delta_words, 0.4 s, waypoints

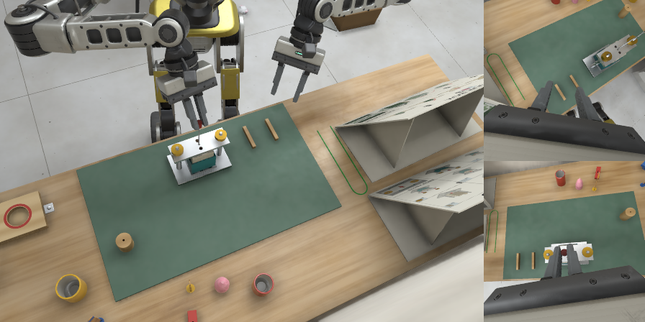R -22 750 472, 28 84 -47, -85 -2 -53, 11. L 181 770 580, -18 85 -50, -94 0 33, 44. Base. Camera 959, 9 89 45, 100 -10 0

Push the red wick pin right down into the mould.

R down 8 close 11 B500500500
